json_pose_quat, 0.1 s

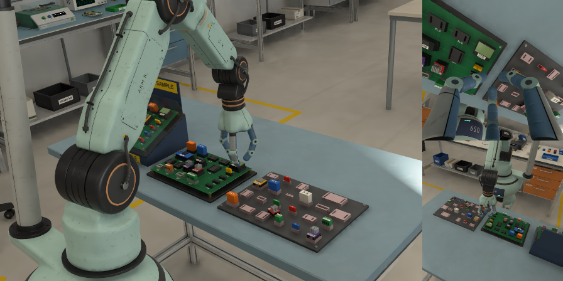R 466 95 77, 0 -2 -100, 0 -100 2, 25, tips 0 -20 147, 18 10 147, -17 10 146. Base. Camera -464 -789 740, 62 66 -43, 69 -71 -9
{"arm": {"position": [0.466, 0.095, 0.077], "rotation": [0.011, 1.000, 0.001, -0.001], "gripper": 0.025, "thumb": [0.000, -0.020, 0.147], "index": [0.018, 0.010, 0.147], "middle": [-0.017, 0.010, 0.146]}, "base": [0.000, 0.000, 0.000]}

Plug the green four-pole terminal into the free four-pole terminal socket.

{"arm": {"position": [0.458, 0.032, 0.076], "rotation": [0.011, 1.000, 0.002, -0.001]}}
